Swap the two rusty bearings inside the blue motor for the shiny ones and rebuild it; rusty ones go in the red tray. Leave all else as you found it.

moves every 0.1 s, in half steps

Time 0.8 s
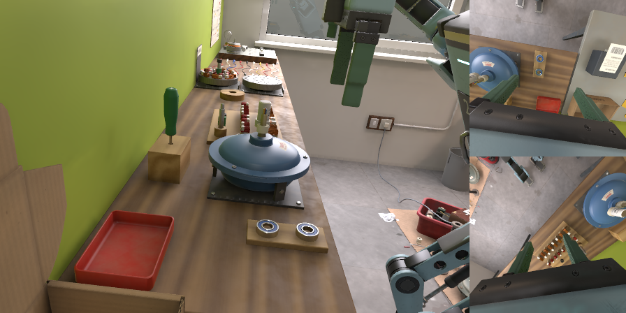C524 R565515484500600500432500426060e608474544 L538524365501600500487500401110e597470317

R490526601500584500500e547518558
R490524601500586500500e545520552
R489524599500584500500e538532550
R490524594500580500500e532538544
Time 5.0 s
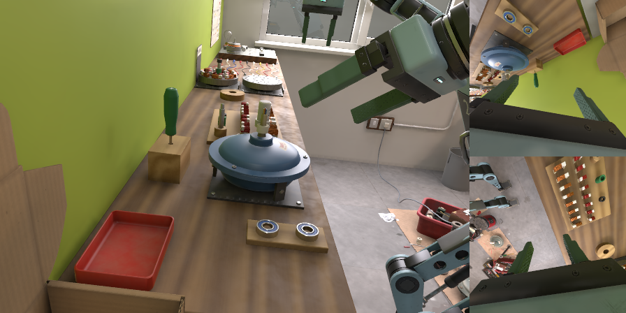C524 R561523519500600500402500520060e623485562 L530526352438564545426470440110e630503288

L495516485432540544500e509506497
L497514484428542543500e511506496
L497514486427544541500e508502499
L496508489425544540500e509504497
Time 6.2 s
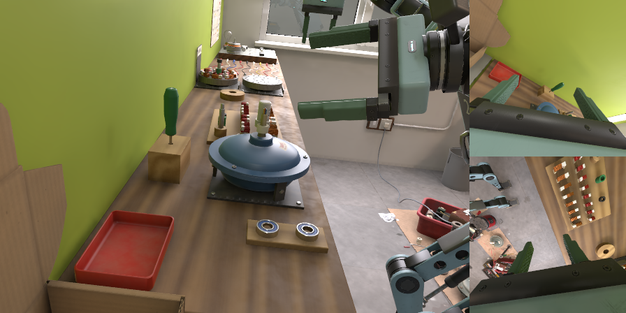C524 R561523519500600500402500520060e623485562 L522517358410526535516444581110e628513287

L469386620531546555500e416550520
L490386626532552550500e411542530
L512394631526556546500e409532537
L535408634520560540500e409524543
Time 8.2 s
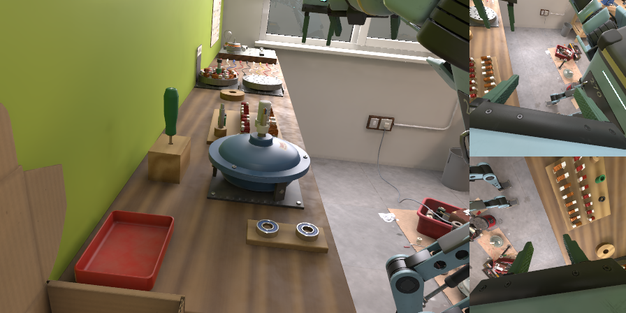C524 R561523519500600500402500520060e623485562 L573512456545566560584490447110e565496349

L494550500452504527500e500456557
L489542498456502527500e503458554
L483536493458500527500e506462549
L480526490462498525500e508462548
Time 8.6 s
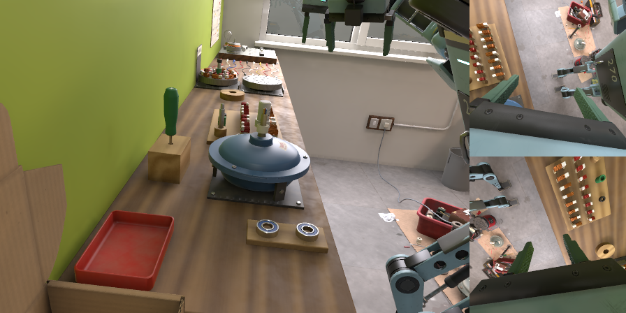C524 R561523519500600500402500520060e623485562 L570521455530589534586491449110e565488360

L480520490465496527500e510466541
L480514490468494525500e510472537
L482510489474494522500e509476533
L482506489477494518500e510478528
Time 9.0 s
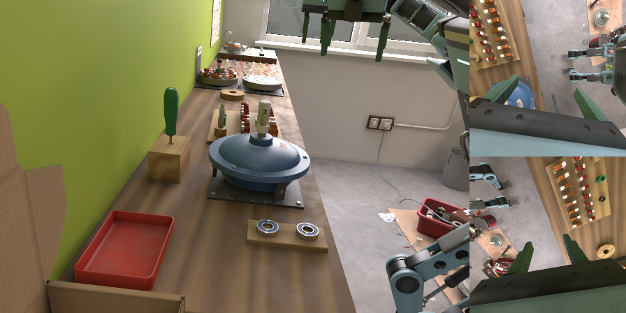C524 R561523519500600500402500520060e623485562 L566524453513598514589495454110e567481368

L482502491480496517500e509480527
L485502492484496514500e508486523
L489498493487496513500e506488519
L492498494489496510500
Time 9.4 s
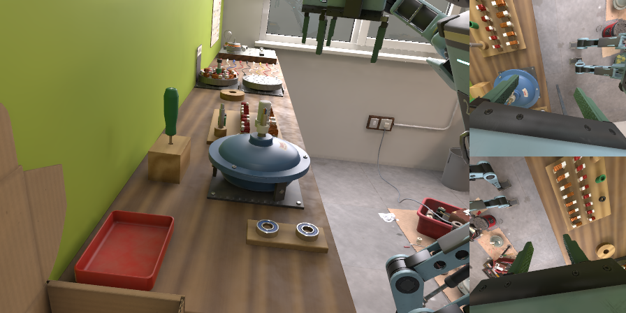C524 R561524519500600500402500520060e623485562 L563524451502600503590499457110e569478373

L495498497494498506500
L497500499497500503500
hold
hold
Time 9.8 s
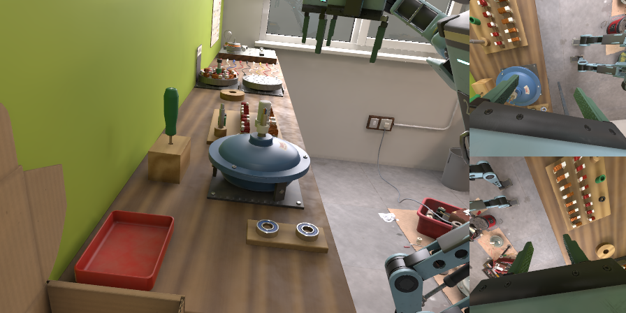C524 R561523519500600500402500520060e623485562 L562524451500600500591500458110e570477374

L500500500 B502501500
B509505503
B521511506
B534518509
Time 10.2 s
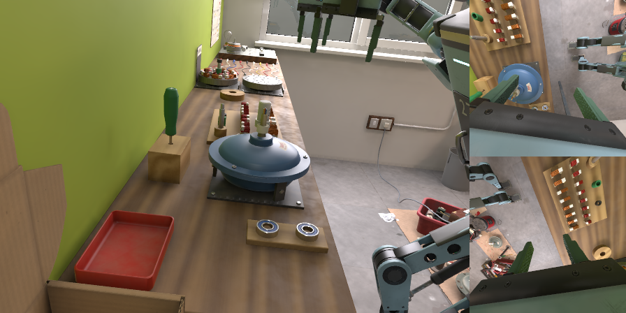C524 R555523516499600500402499519060e618485560 L557523448499600500591501458110e566477372

B544524512
B550528514
B552529515
B548527514
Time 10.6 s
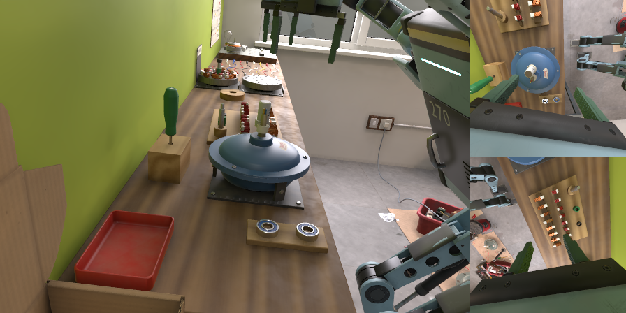C524 R528524501500600500401500514060e591485549 L532524433500600500593500462110e547477359

B541523512
B531517508
B518509505
hold
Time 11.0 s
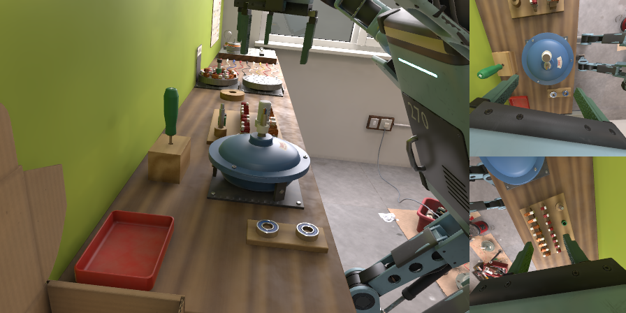C524 R513524493500600500401500512060e573485541 L519524425500600500593500465110e534477350

hold
hold
hold
hold
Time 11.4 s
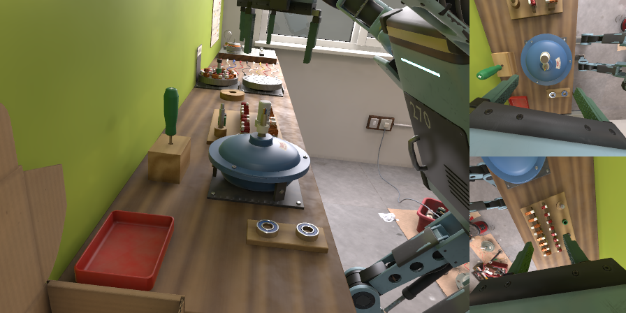C524 R515523494500600500401500512060e573485542 L521523426500600500593500464110e534477350

hold
hold
hold
hold
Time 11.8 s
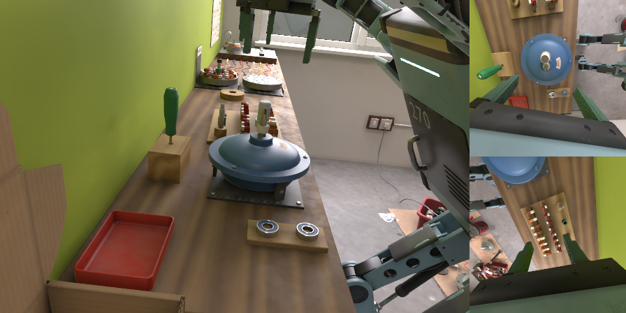C524 R515523494500600500401500512060e573485541 L521524426500600500593500464110e534477350

hold
L500510500500492500460
L498522501500484500460
L496542499500472500460
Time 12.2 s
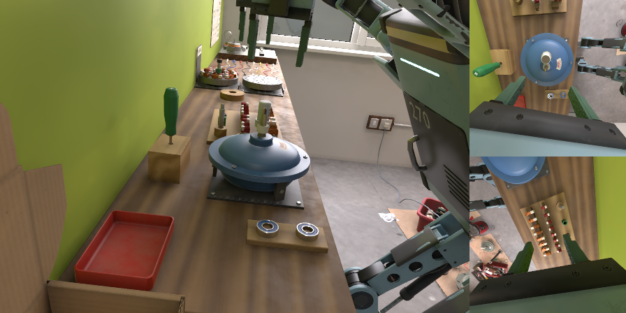C524 R515523494500600500401500512060e573485541 L521527426500600500596500472079e534478350

L496560499500462500460
L496574499500464500474
L496580499500472500500
L498582501500484500500
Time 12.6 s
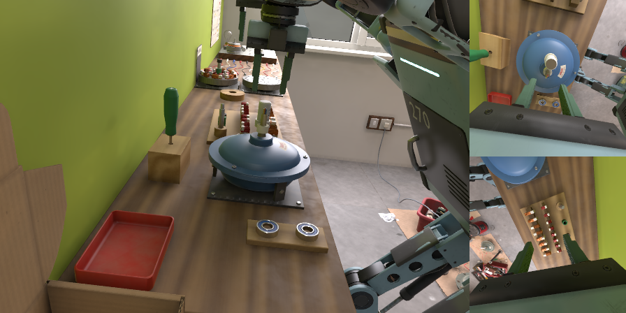C524 R514523494500600500401500512060e573485541 L520543426500600500600500496046e531483349

L500582500e487532500
L500574500502498499500e489528499
L498566501
L498550501500500500500
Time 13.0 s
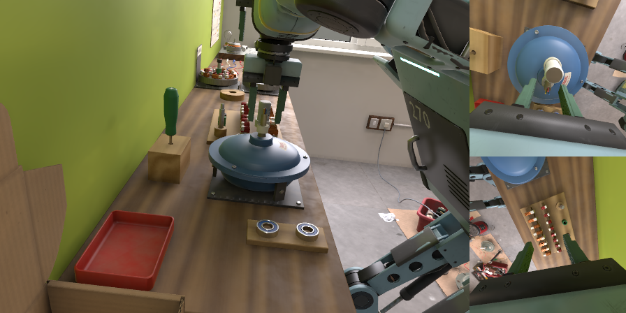C524 R514523494500600500401500512060e573485541 L520558426500600500600500497046e529489350

L500536500
L500518500
L500510500500500500460
L500504500500500500460
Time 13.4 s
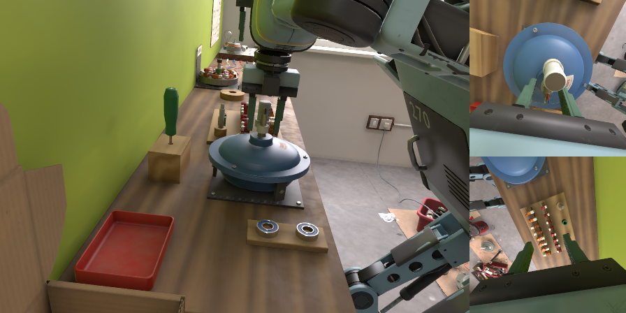C524 R514523494500600500401500512060e573485541 L520562426500600500600500497037e528492350

L500502500500500500460
L500500500500500500470
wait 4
L500498500
L500494500
L500490500
L502484499
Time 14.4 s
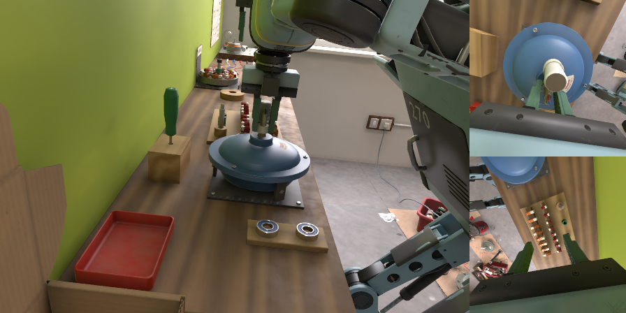C524 R514524494500600500401500512060e573485541 L520562426500600500600500497024e528492350

L502478499
L501472502
L500476500
L500480500
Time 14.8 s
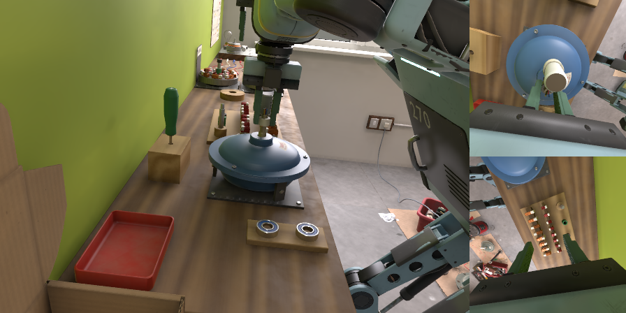C524 R515523494500600500401500512060e573485541 L520558426500600500600500497024e528490350

L500482500
L500486500
hold
L500498500
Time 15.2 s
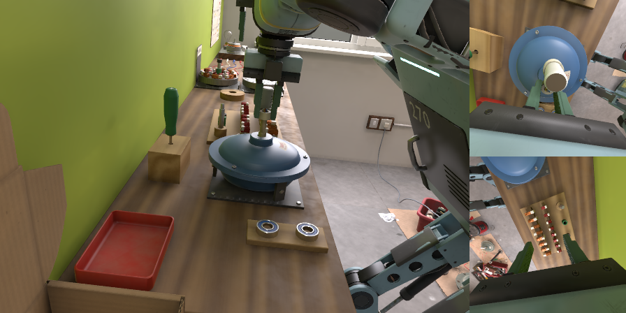C524 R515523494500600500401500512060e573485541 L520555426500600500600500497024e529489350

hold
hold
L500488500
R499500498 L502476499
R492500490 L499462490
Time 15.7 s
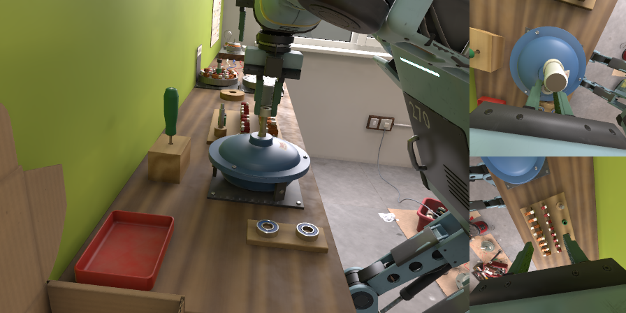C524 R514524494500600500401500512060e573485541 L520552426500600500600500497024e529488349

R483502476 L495456479
R470506455 L491462454
R460508438 L487476430e512488435
R449508424 L482490409e516492416
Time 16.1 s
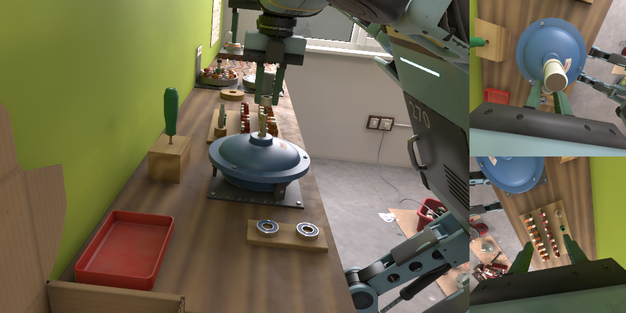C524 R509525485500600500401500512060e566483535 L518545417500600500600500497024e531485340

R445508417 L479500395
R442510414 L479506393
R442512414 L479512393
R442510416e448494416 L481520399
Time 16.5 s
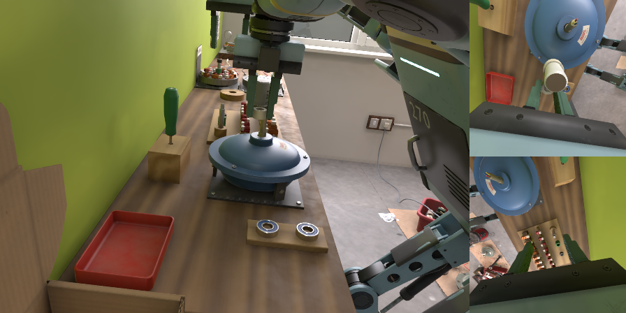C524 R496527467501600500401500512060e552481519 L513546394500600500600500497024e536487320

R442510416 L482530403
R443510414 L482544409e531528428
R443512414 L481556413e530532437
R442510416 L483564417e529538442
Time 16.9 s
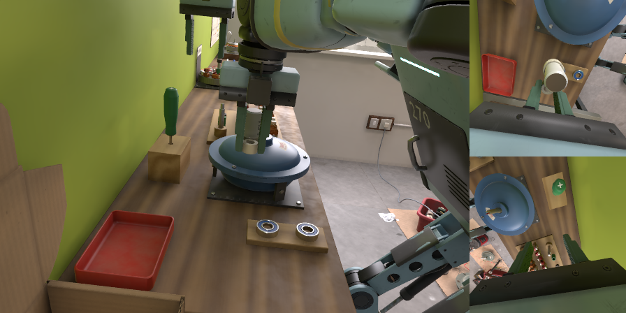C524 R484529449501600500401501512060e542482499 L509555374500600500600500497024e542493304

R443514418 L483568417e530540446
R449520424 L484568421
R457530436 L485568425
R469532458 L486566439
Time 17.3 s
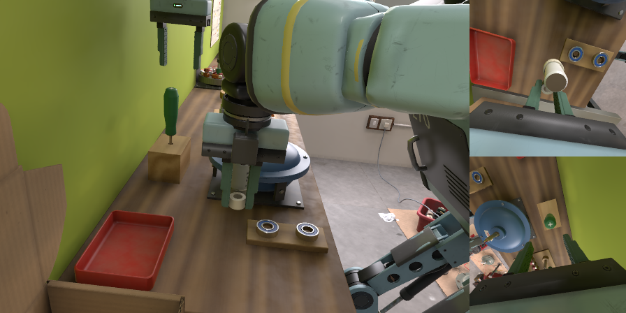C524 R473533433501600500401501512060e536489475 L506570357501600500600499497024e548502293

R481530475 L489562455
R490520491 L494556475
R497510499 L498552488
L501544496e495512504
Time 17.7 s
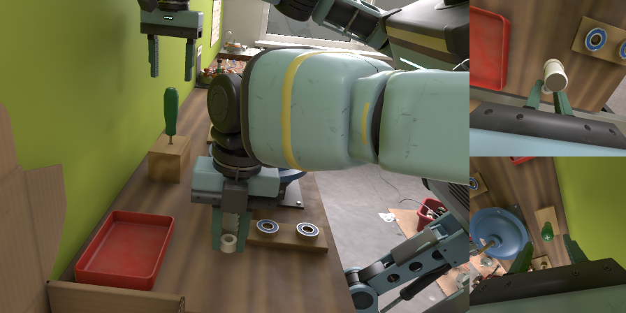C524 R470538429500600500401500512060e535492470 L504582350501600500600499497024e550509291

R500502500 L500534500501500502500
L498520501
L500512500
hold
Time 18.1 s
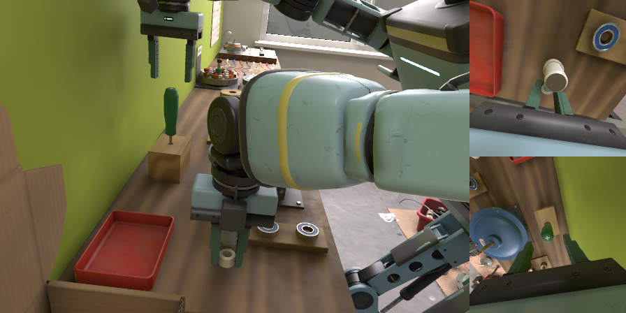C524 R470538429500600500401500512060e535492470 L504588350500600500600500497024e549510291

hold
hold
L500504500
L500508500
L500514500
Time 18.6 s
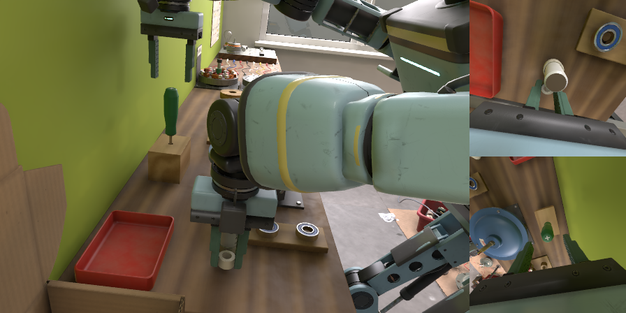C524 R470538429500600500401500512060e535492470 L504589350500600500600500497024e549510291

L500518500
L500518500
L500516500
L500512500
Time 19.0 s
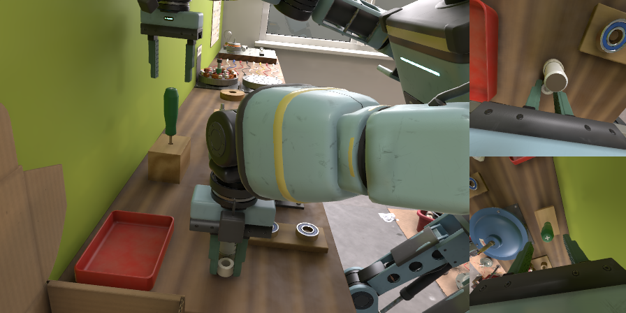C524 R470538429500600500401500512060e535492470 L504592350500600500600500497024e549512292

L500508500500500500521
hold
hold
hold
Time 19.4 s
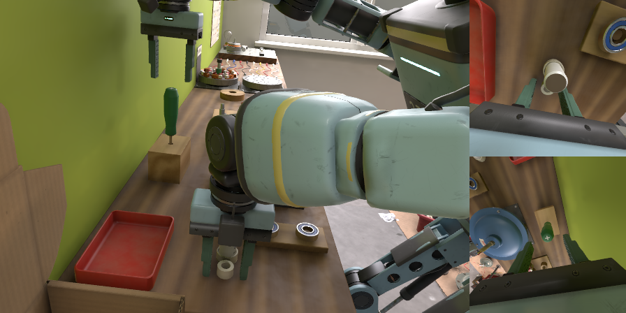C524 R470538429500600500401500512060e535492470 L504593350500600500600500497045e549513292

hold
hold
R500510500500500500495
R500522500500498500500
R500544500500496500500
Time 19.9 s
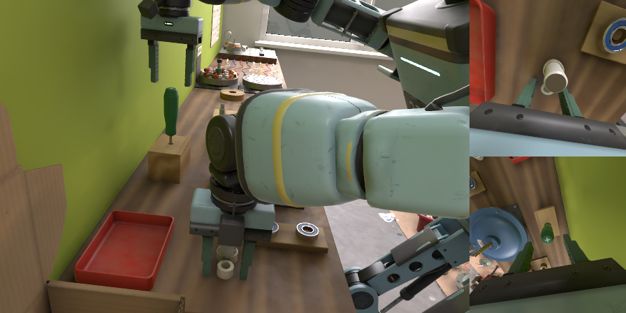C524 R470541429500600500401500511059e535493471 L504593350500600500600500497045e549513292

R502558499500496500500
R500566500
R500562500500498500500
R500550500
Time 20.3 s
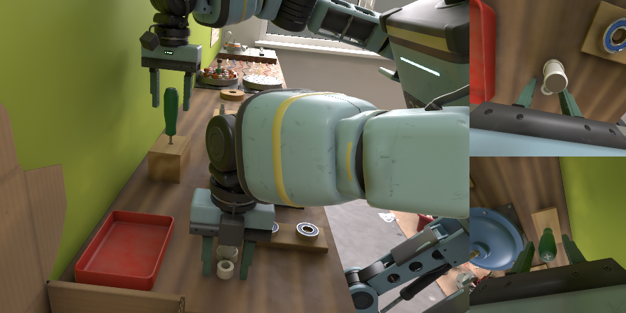C524 R470553429500600500400500510055e533499474 L504593350500600500600500497045e549513292

R500536500
R500522500
R500510500
R500502500
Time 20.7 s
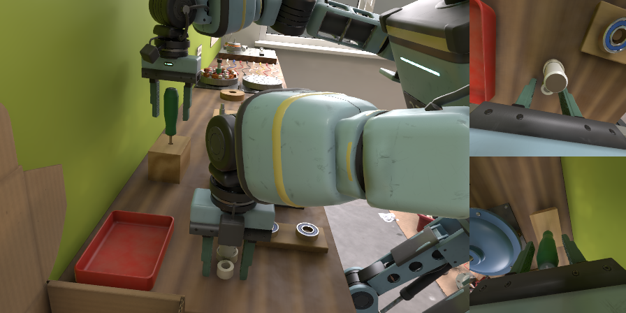C524 R470559429500600500400500509055e532501474 L504593350500600500600500497045e549513292

R500500500500500500460
R500500500500500500460
R500500500500500500460
R500500500500500500466
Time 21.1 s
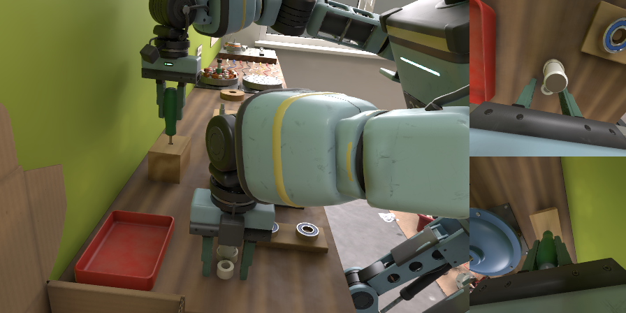C524 R470559429500600500400500509027e532501474 L504593350500600500600500497045e549513292

hold
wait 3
R500490500 L500488500
R500476500 L500474500
R500452500 L500454500
